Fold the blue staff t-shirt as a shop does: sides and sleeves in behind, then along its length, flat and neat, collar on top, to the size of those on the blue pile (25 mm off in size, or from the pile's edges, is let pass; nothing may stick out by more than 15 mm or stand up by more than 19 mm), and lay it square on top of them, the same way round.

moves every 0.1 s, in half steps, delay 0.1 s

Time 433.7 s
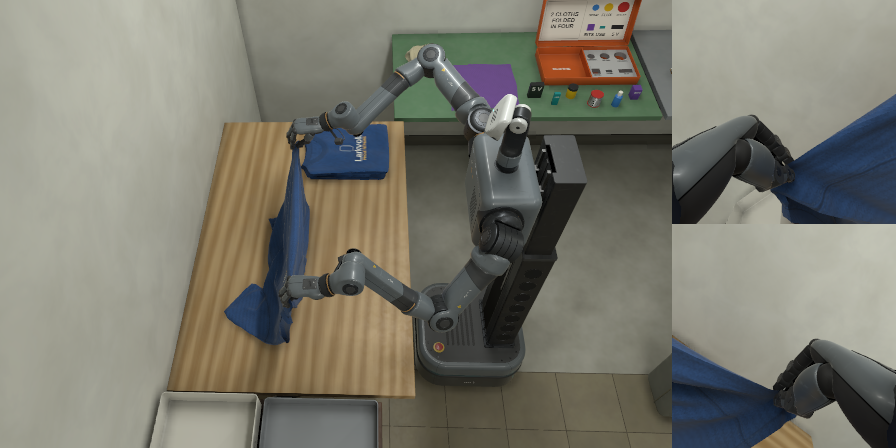C556 R444866582453588500412453500000t515537624i524551625m506550626r487547621e564818630 L448870434453588499588547501000t516462625i524446625m506448627r487452621e561895433

hold
hold
hold
hold
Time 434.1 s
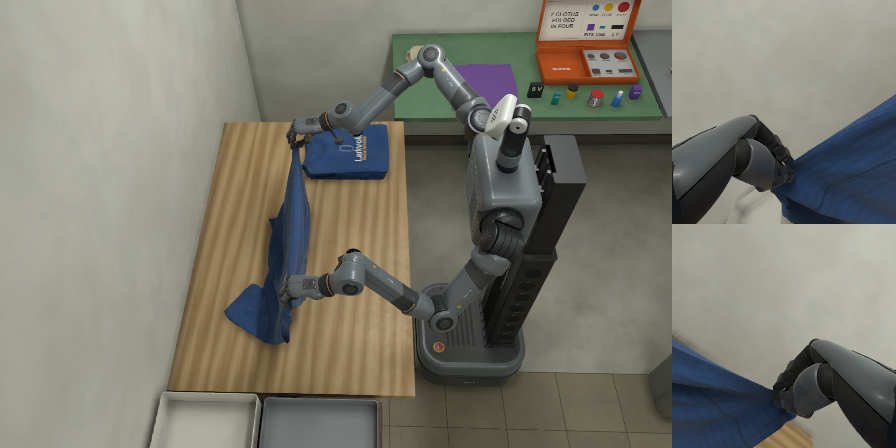C556 R444866582453588500412453500000t515537624i524551625m506550626r487547621e564818630 L448870434453588499588547501000t516462625i524446625m506448627r487452621e561895433

hold
hold
hold
hold
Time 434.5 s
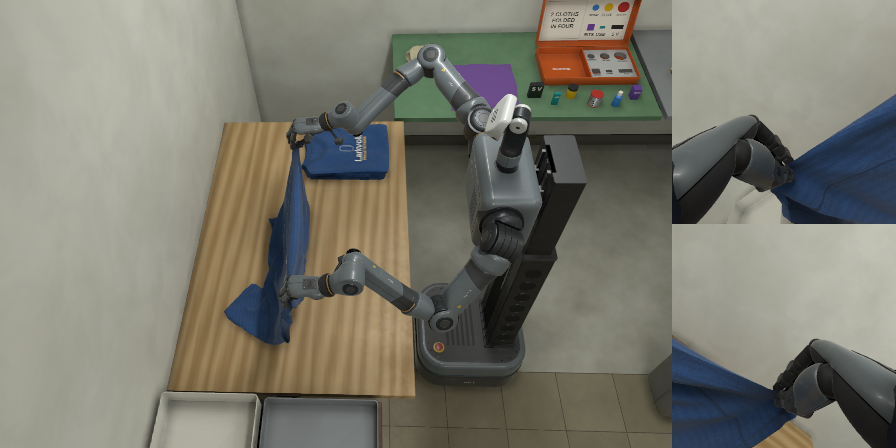C556 R444866582453588500412453500000t515537624i524551625m506550626r487547621e564818630 L448870434453588499588547501000t516462625i524446625m506448627r487452621e561895433

hold
hold
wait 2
R512508500499500497500 L506506501501500498500
R523520500499500495500 L515512502
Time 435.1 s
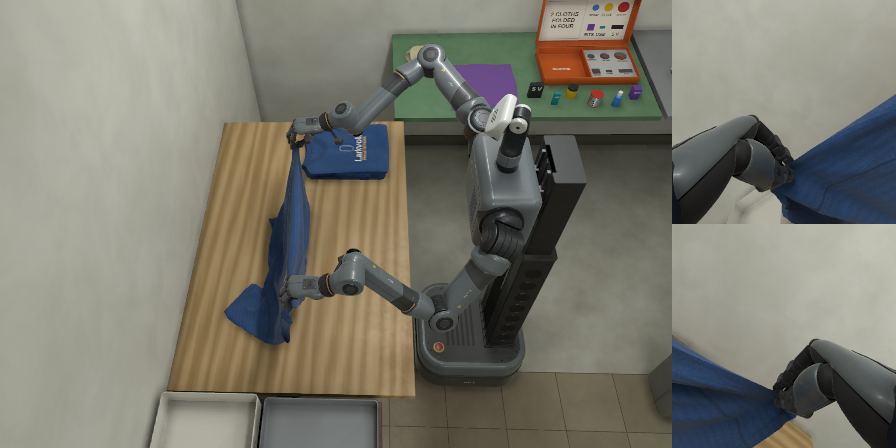C556 R444867582453588500412453500000t515537624i524551625m506550626r487547621e564818630 L448870434453588499588547501000t516462625i524446625m506448627r487452621e561895433

R532526501499500495500 L520516502499500497500
R535528500501500494500 L522518502499500497500
R538530499501500494500 L524520503500500496500
R539534498500500493500 L524522503500500496500
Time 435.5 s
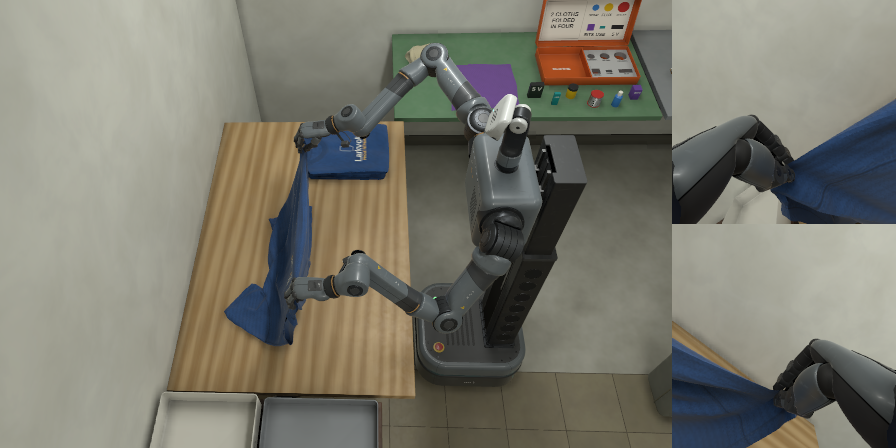C556 R451872582457590500410457500000t515537624i524551625m506550626r487547621e567818631 L452874435455589499589545501000t516462625i524446625m506448627r487452621e564898433

R542538500498500492500 L524522503500500496500
R544538501501498491500 L524522503500500496500
R544540501501500491500 L526522504500500496500
R545540499501500491500 L526522504500500496500
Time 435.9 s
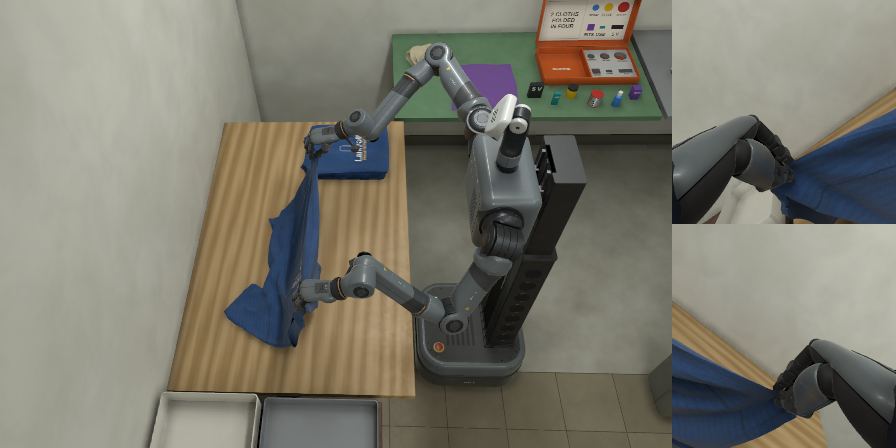C556 R461881582462593500407462500000t515537624i524551625m506550626r487547621e571820634 L457879435457590499590543501000t516462625i524446625m506448627r487452621e569900433

R545540499500500488500 L525522505500500496500
R545540499500500488500e516496505 L523522504499500495500
R545540499499500490500 L523518504499500495500
R544538501501500491500 L523518504501500494500
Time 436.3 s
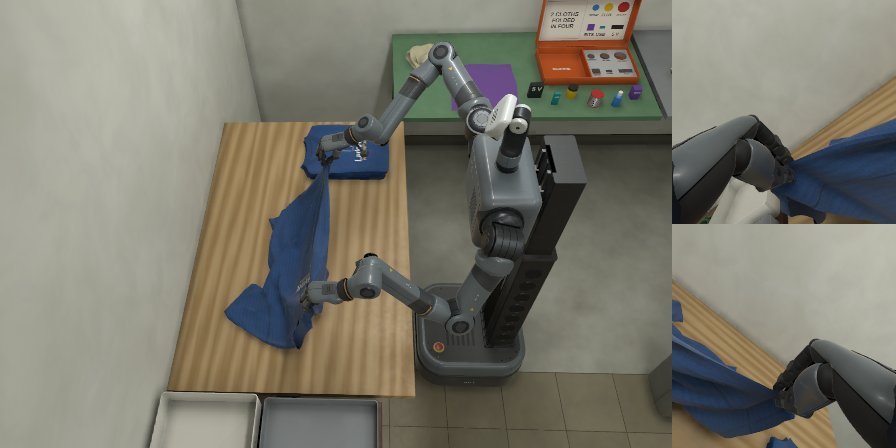C556 R471890582470595500405470500000t515537624i524551625m506550626r487547621e575820635 L463884436461592499592539501000t516462625i524446625m506448627r487452621e574903433

R545538499502500489500 L522516506
R542538500499500490500 L520516505500500496500
R540538499499500490500 L519514504
R539536498499500490500 L518514506499502497500
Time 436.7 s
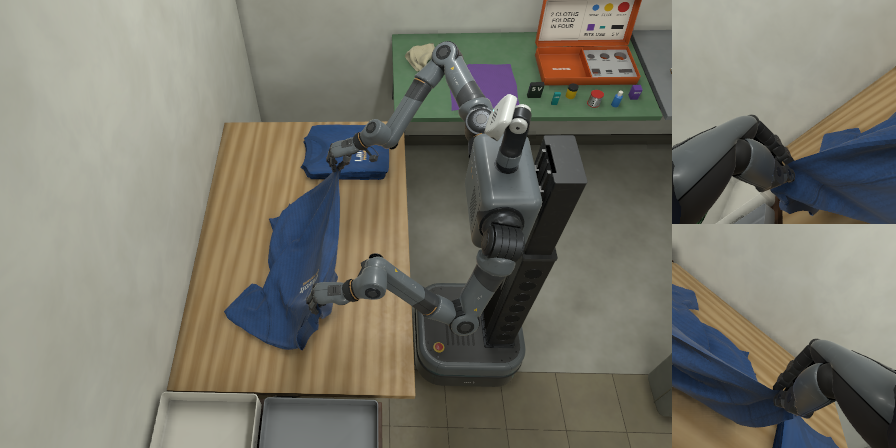C556 R480898582476597500403476500000t515537624i524551625m506550626r487547621e578821637 L468888437464593499593536501000t516462625i524446625m506448627r487452621e578905434

R538534499500500488500 L518514506500502496500
R535532500502500489500 L518512506500500496500
R533530499501500491500 L515512506
R532528501500500493500 L513510505499500497500
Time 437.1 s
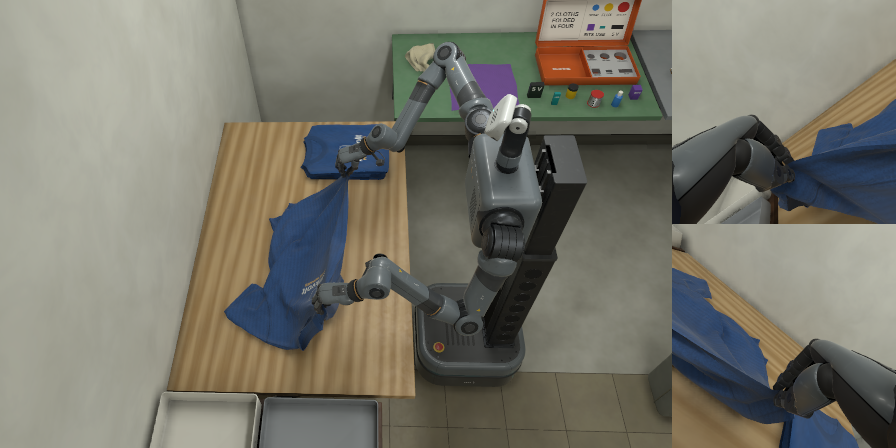C556 R489906581484599500401484500000t515537624i524551625m506550626r487547621e580822637 L471891439466594500594534501000t516462625i524446625m506448627r487452621e581906434

R529526501500500493500 L511508504499500497500
R527526498501498491500 L511506504499500497500
R524522498501498491500 L510506503
R522518499500500493500 L507506504501500498500
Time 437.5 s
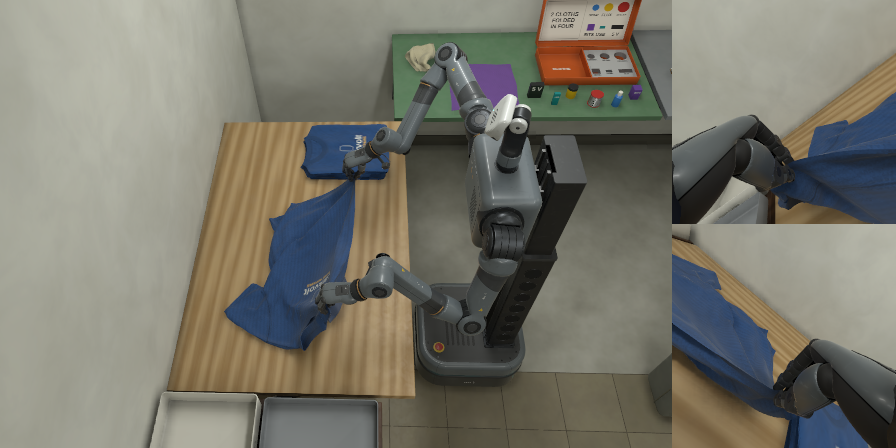C556 R495911581490599500401490499000t515537624i524551625m506550626r487547621e582823638 L474892440467595499595533500000t516462625i524446625m506448627r487452621e584907435

R519516500499502495500 L507504504502500497500
R514514499500500496500 L505502503
R509508501 L503500502
hold
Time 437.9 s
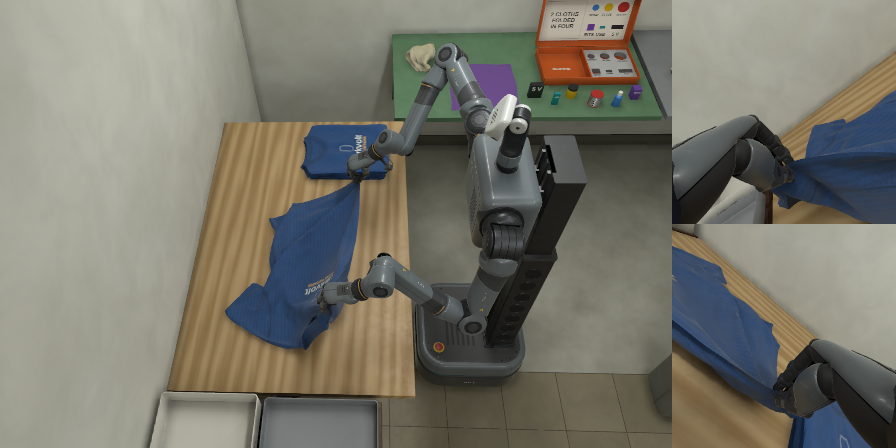C556 R499915581493600500400493500000t515537624i524551625m506550626r487547621e582824638 L475893441469595500595531501000t516462625i524446625m506448627r487452621e585907435

hold
hold
R500500500
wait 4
R491500499 L498502499
R480502498498500499500e481494496 L497506501
R473504498499500497500 L496508502
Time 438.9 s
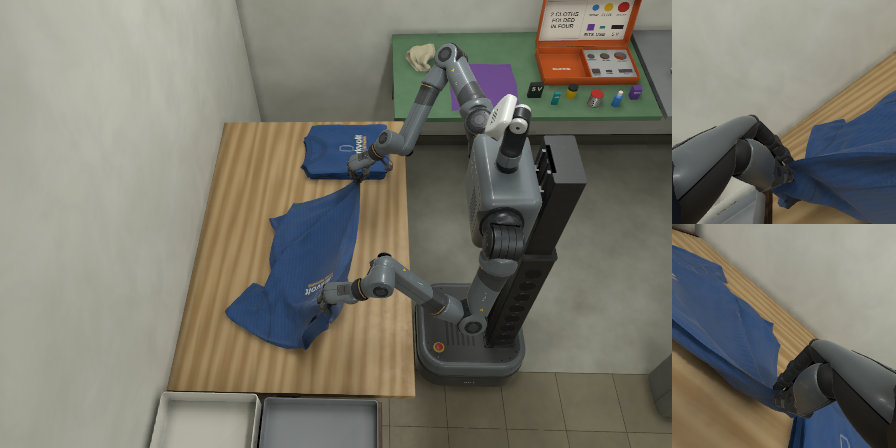C556 R498915581493600500400493500000t515537624i524551625m506550626r487547621e581824638 L475894441469595500595531501000t516462625i524446625m506448627r487452621e585907435

R469506500 L496510502
R468508499 L495510501
R464510497501500498500 L493510503
R462512498499500497500 L493510503
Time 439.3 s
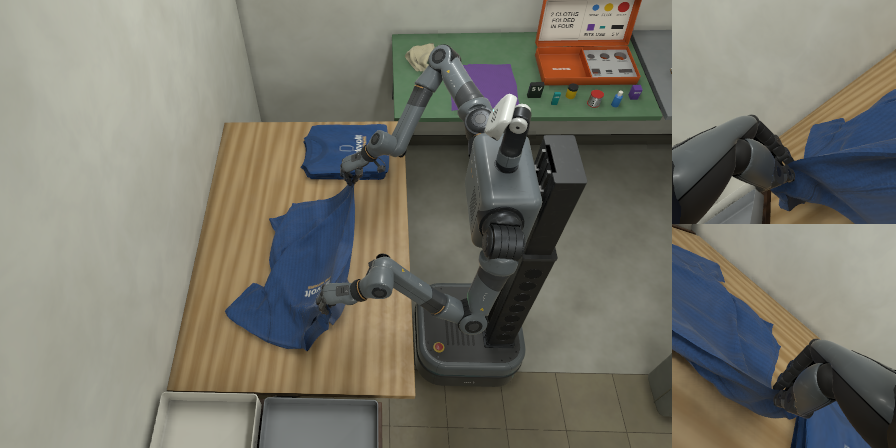C556 R492916581495600500400495500000t515537624i524551625m506550626r487547621e576824636 L474896441469595500595531501000t516462625i524446625m506448627r487452621e585907436

R460514497499500497500 L493512503
R462516498 L493512503
R462520498501500498500 L496512502
R462524498 L496512502
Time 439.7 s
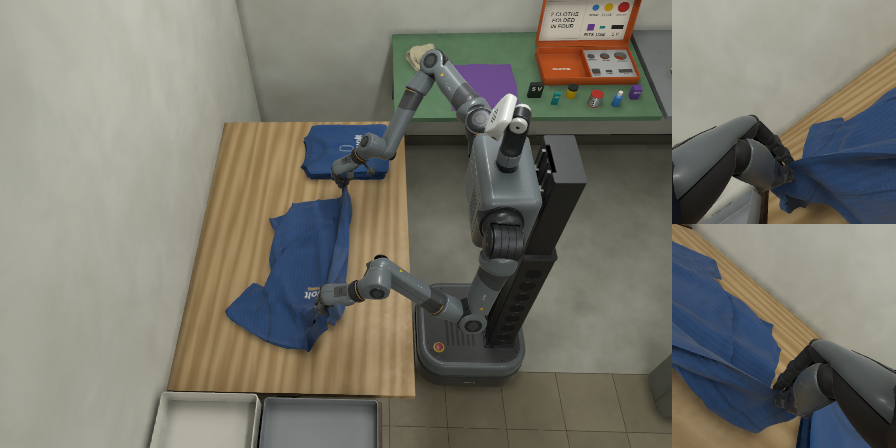C556 R483920581497600500400497500000t515537624i524551625m506550626r487547621e568826634 L473898442469595500595531501000t516462625i524446625m506448627r487452621e585907436

R462526498499500497500 L493512503
R465530500 L493512503
R468530499e469514482 L493510503
R471530499501500498500 L495510504
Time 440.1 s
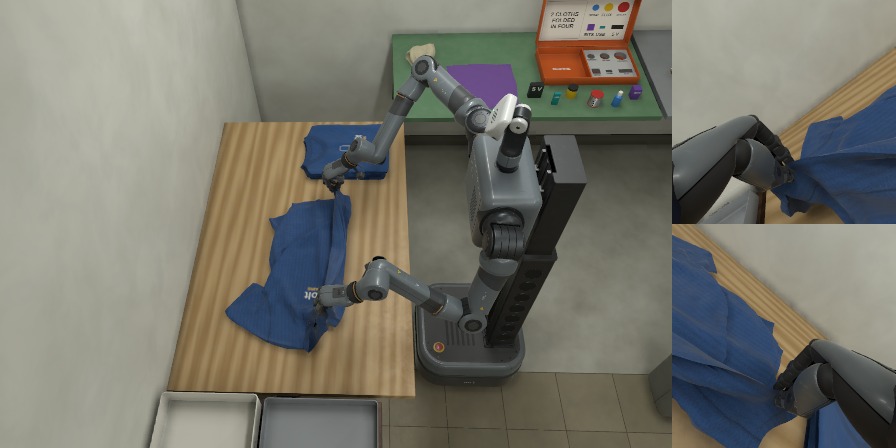C556 R475925580499600500400499500000t515537624i524551625m506550626r487547621e560830630 L471901442469595500595531501000t516462625i524446625m506448627r487452621e586908437

R471530499 L496508502
R475528499 L497508501
R481522500498500499500 L497506501
R490512501
